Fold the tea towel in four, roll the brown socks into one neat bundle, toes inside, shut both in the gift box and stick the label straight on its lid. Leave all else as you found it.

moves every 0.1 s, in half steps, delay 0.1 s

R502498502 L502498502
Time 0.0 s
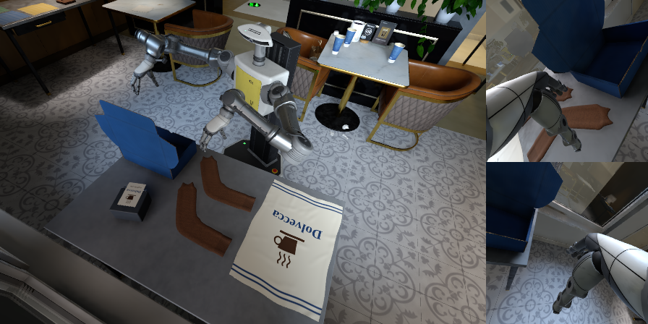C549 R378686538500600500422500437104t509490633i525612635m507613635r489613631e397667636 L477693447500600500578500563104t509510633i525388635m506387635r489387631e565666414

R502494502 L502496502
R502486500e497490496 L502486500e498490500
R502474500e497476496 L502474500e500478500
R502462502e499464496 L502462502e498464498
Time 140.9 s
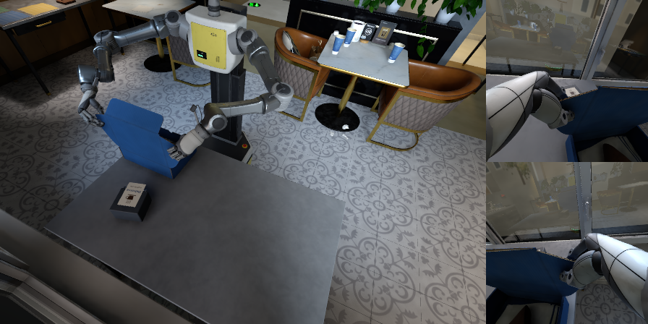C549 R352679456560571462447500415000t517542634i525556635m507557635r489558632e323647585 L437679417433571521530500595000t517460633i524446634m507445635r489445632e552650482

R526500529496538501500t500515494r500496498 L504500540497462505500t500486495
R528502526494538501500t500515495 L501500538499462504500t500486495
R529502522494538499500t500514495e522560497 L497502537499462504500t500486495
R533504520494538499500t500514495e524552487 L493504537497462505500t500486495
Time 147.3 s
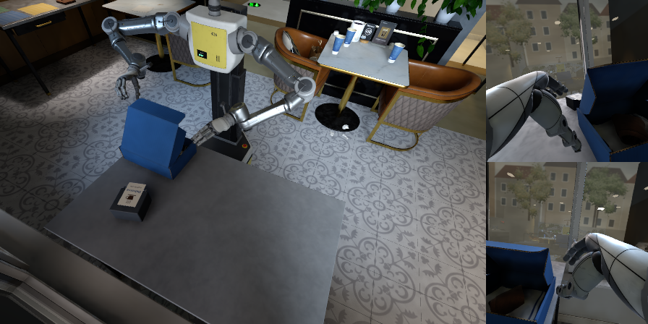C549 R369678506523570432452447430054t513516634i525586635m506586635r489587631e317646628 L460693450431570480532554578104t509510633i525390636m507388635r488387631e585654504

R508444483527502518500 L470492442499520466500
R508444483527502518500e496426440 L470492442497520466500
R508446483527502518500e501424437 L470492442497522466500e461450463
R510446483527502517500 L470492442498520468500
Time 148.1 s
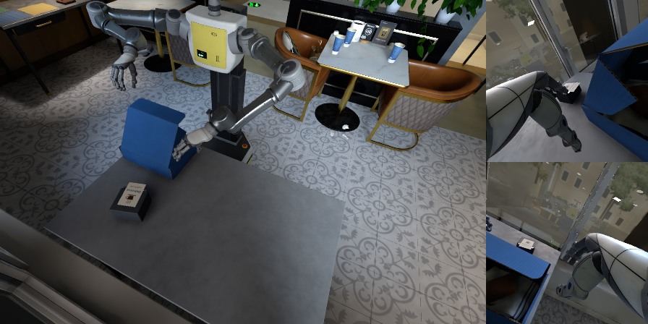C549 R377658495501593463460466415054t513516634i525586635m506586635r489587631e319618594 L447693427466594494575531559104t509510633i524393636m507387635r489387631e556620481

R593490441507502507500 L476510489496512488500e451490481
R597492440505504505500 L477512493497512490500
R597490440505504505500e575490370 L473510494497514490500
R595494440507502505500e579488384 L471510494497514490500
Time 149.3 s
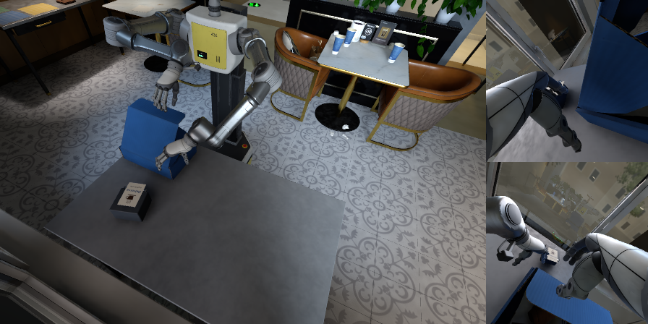C549 R431656459489597477459474412054t513516634i525586635m506586635r489587631e366612534 L433707421484598494592517534104t509510633i524393636m507387635r489387631e531625474

R502518500 L499568508
R498526502 L502558512
R499532504 L506542513
R501540508 L506522515
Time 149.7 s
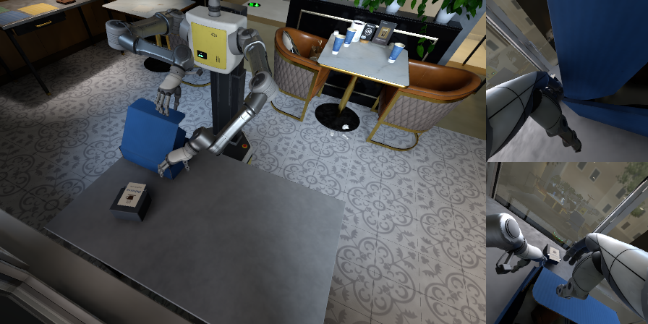C549 R431661459489597477459474412054t513516634i525586635m506586635r489587631e367615534 L433718422484598494593517534104t509510633i524393636m507387635r489387631e530633474

R504544514 L506506515i501495499
R504546518e498526498 L503498510i501494498
R505542520 Li501495498
R507542519
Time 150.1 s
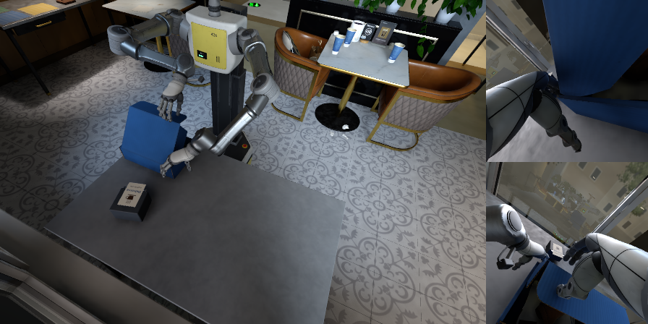C549 R432671462489597476459474412054t513516634i525586635m506586635r489587631e367621533 L434720424483598494592518534104t509510633i525387634m507387635r489387631e532636474

R506542517 Li500500501
R504544516
R504546514498500500500
R501544508494500503500
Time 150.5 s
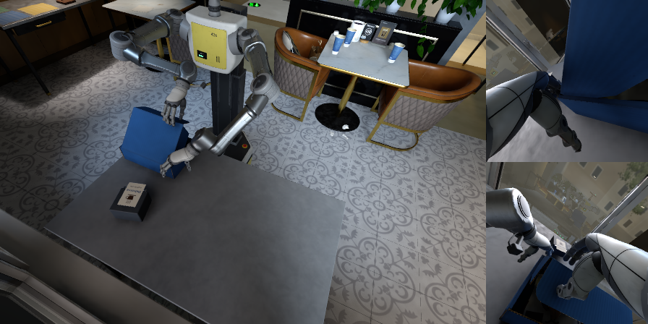C549 R434681465489596476459474413055t513515634i525586635m506586635r489587631e367628533 L434720424483598494592518534104t509510633i525388635m507387635r489387631e532636474

R498546502490500503500e504532499
R498546500487500506500e506532499
R499548504485500506500e508536499
R501550508483500508500e510538499
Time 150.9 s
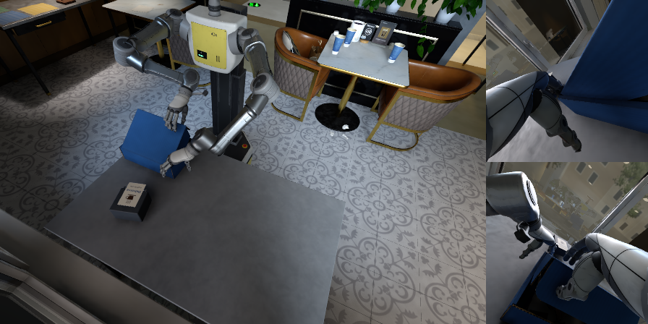C549 R434690465486594469461465415057t512513634i525586635m506586635r489587631e369635532 L434720424483598494592518534104t509510633i525388635m507387635r489387631e532636474

R501550510481500509500t501504500e514540498
R504548512479500509500e518542498 Li501500500
R504546514477500509500t501506500e522544497
R504548516479500509500e522546499
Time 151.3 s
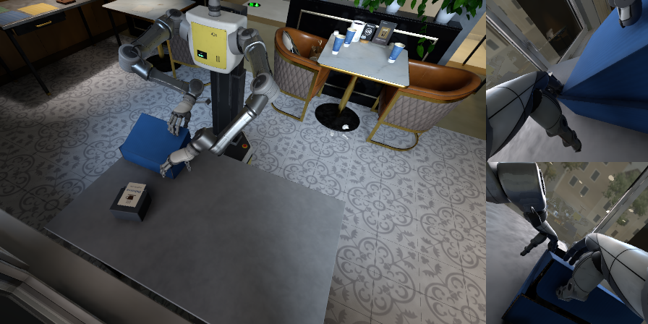C549 R435700467480587456463451421057t512513634i525586635m506586635r489587631e372643532 L434720424484598494592518534104t509510633i524388635m507387635r489387631e532636474

R504544512483500508500t501506500e520538499
R501528508t501506500
hold
Li502500500
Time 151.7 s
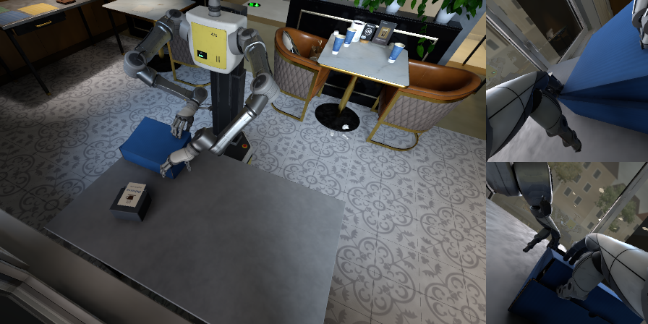C549 R436706469477583450465445424055t513516634i525587635m506587636r489587631e375648531 L434720424484598494592517534104t509510633i524388635m507387635r489387631e532635474

Ri499499500
R498500500t500502500i499501500m500501499r500502500
R500492514506500497500t500498500i499504500m500504499r500504500
R504484526513500494500t500497500i500505500m500504500r500504500
R504492528515498492500t499496500i500503500
R503508522513498494500i501500500
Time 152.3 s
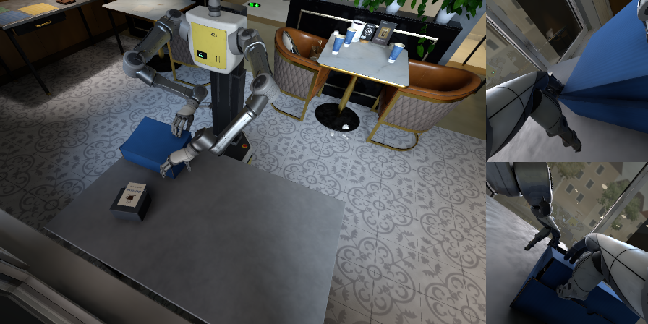C549 R436705472480587455464451421061t513514634i524591635m506591635r489591631e373648532 L434721424483598494592517534104t509510633i526389635m507387635r489387631e532635474

R502522516510500497500t500498500i500499500 L498496502500498500500
R504530512508500497500m500498500e504512501 Li500498499
R503532510507500495500t500499500i500498500m500497500 L498496498
R501530508508500497500m500496500 L497494496i499498499
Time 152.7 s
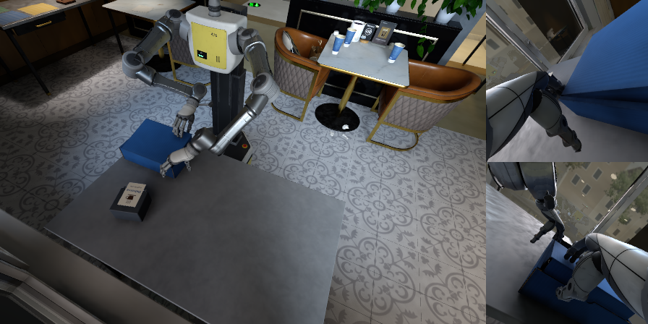C549 R437710475483590461463457417064t512512634i525592635m506594635r489591631e372650533 L434720424483598494592518535104t509510633i526391636m507387635r489387631e532635474

R501528506508500497500m500495500 L497492494
R501524504506500497500 L497492494
R499516504m500495500 L498494498
Rm500493500 L498496500
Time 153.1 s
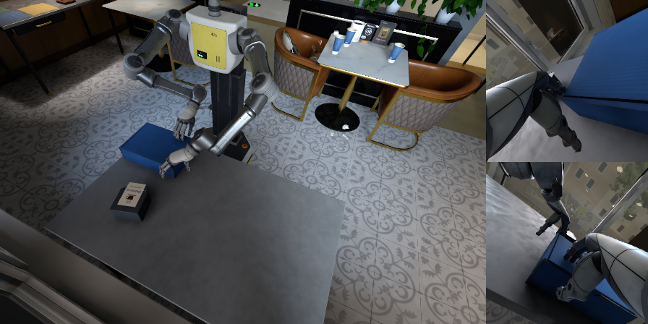C549 R438714476484592464462461416065t512511634i525591635m506594635r489591631e373652534 L434719423483598494592517535104t509510633i525392636m507387635r489387631e531635474

hold
Rm500491500
Rm500490500
Rm500490500
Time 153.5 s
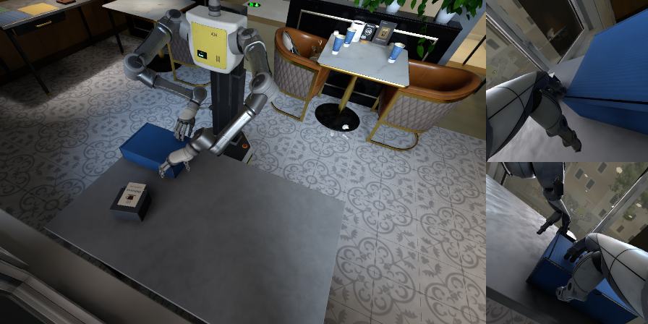C549 R438715476484592464463460416065t512511634i525591635m507595635r489591631e373653534 L434719422483598494592518535104t509510633i524393636m507387635r489387631e531635474

R498506502m500489500 L498498502
Ri500498500
Rm500488500
Rm500488500 L498498502
Rm500487499
hold
Ri499499501m500487499
R499492504t501503500i500496500m500493500r500496500 L498480500t501495501i500498499m500503500r500504500
R499468504t501505500i500495500m500494500r500495500e494478497 L495446497t501491501i500502499m500507500r500507500
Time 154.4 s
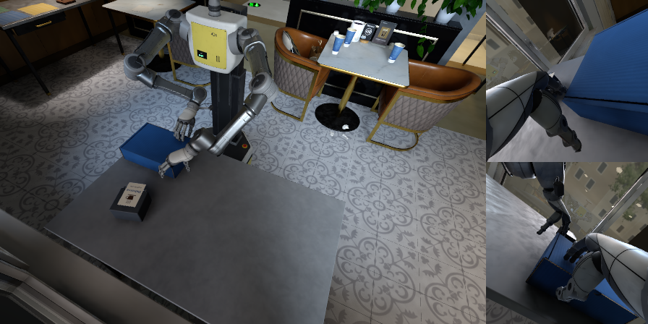C549 R437715476484592464463461416063t512511634i525590636m507593635r489591631e372653534 L433719422484598494592517535104t509510633i524393636m507388635r489387631e531634474

R494448503504498497500m500495500r500495500e485458496 L493426493498498500500t502489501i500505499m500510500r500509500
R484442500502494498500t501504500i500495500m500495500r500495500 L487426494496494503500t502490500i500506499m500510500r500510500
R464450501502488500500t501504500i500495500m500495500r500495500 L477442493495490505500t502491500i501507499m500510500r500510500
R439464500504478499500i500495500m500495500r500495500 L464462489491482509500t502491500i501508500m500510500r500510500
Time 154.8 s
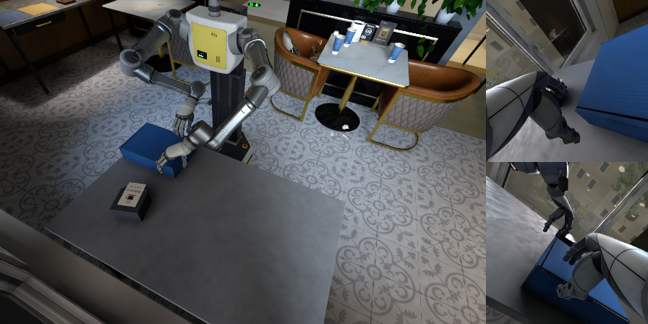C549 R435705476486593465465462414050t513517634i525583636m507584635r489584631e366644535 L431705420482598492591520537081t511496634i524399636m507400635r489400631e530623474

R421474497506472499500t501504500i500495500m500495500r500495500e401442554 L454478486488476514500t502490500i500510500m500511500r500510500
R409478498506468499500i500495500m500495500r500495500e396442569 L447488485486474516500t502490500i500510500m500511500r500511500
R407480499506466499500t501504500i500495500m500495500r500495500e398444581 L447490485486472518500t501491500i500510500m500511500r500511500
R407480499504464499500t501504500i500495500m500495500r500495500e407452586 L448490487484472518500t501491500i500510500m500510500r500511500
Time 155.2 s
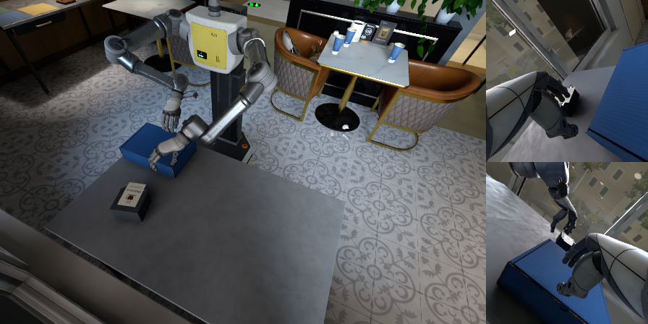C549 R419700475493594467484466407039t514521634i525576636m507578635r489577631e345632548 L421701416475595480581532550055t513484634i525412636m507414636r489413631e524624473

R407480499504464499500t501504500i500495500m500495500r500495500e416456590 L448490487484472516500t501491500i500511500m500510500r500510500
R407480499506466499500t501504500i500495500m500495500r500495500e429460589 L446490487484472516500t501492500i500506500m500505500r500505500
R407482497506466499500t501503500i500495500m500495500r500495500e445460580 L445492485484472516500t500497500i500505500m500504500r500503500e437530501
R407482497506466497500t501504500i500494500m500495500r500495500e456460573 L447494485484470516500t500501500i500502500m500501500r500502500e434530503
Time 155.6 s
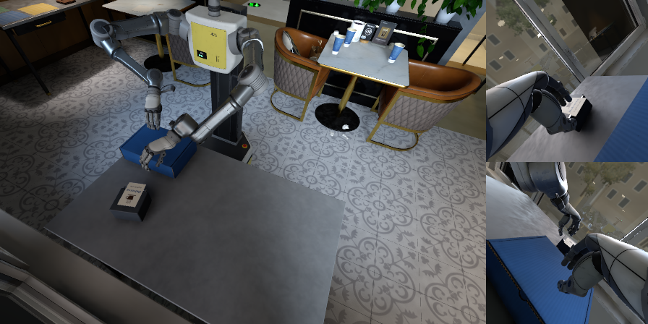C549 R400696475500595470508470405028t515526634i525570636m507571635r489571631e330622567 L410699412469588465564547561034t515474634i525423636m507424636r489424631e514628473

R407480497506466497500i500494500m500495500r500495500 L447490485484470518500t500496499i500505499m500503499
R407482497506466499500t501504501i500494500m500495500r500495500 L447492485484472518500t500499500i500501500m500501500
R429484498504472499500t501504501i500495500m500495500r500495500 L458494490488478514500t500497500i500502500m500501500
R464490499t501505500m500495500r500496500 L481498497t500501500i500499500
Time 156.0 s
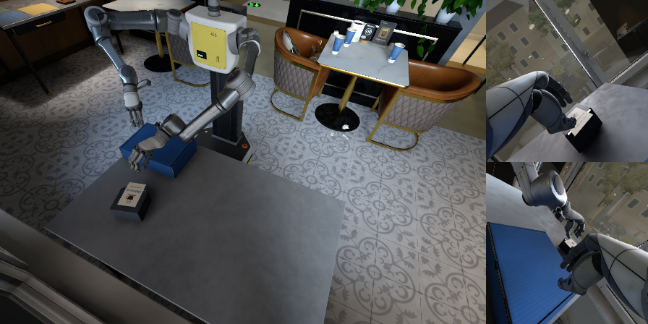C549 R383694474507596474529473408018t515530634i525563636m507566636r489565631e326616576 L399697408467581452546558567029t515472634i525427635m507427635r489426631e504633474

Rt501506500
Rt501506500 L504496501498498500500t500501500
Rt501505500
R502498500t500503499i500498499m500499499
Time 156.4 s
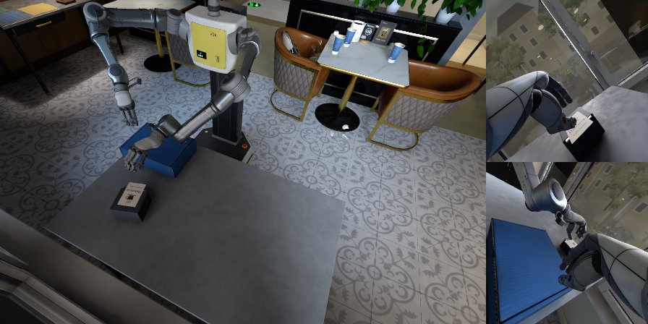C549 R378692474509597475534474410008t516537635i525560636m507561636r489561631e325614578 L397697407468579448541562567030t515473634i525426635m507427635r489426631e501636475

Rt500502500i500500499m500499500
hold
R504498499t500501500 L504500499
Ri500500501
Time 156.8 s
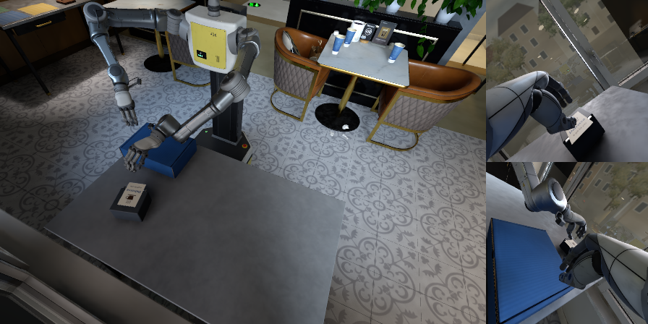C549 R378693474509597476534474410004t517540634i525560635m507560635r489561631e325614578 L397697407468579447541562567030t515473634i525426635m507427635r489426631e501636475

L504498501
Rm500501500
hold
L502504502
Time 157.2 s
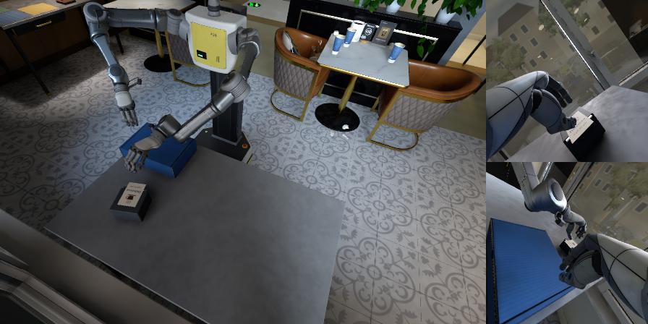C549 R378693473509597475534474410003t517541634i525560636m507560635r489561631e325614578 L397697407468579447541562567030t515473634i525426635m507427635r489426631e501636475

L502544502e485534508
L504584501e476564513
L503586494
L502562486
